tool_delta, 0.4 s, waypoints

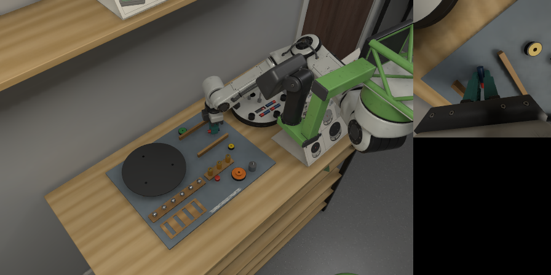R 16 1096 944, 0 100 0, 29 0 -96, 14. Base. Camera 1120, -1 77 63, 100 1 0

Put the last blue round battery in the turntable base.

R502500500500500500486 B500500500
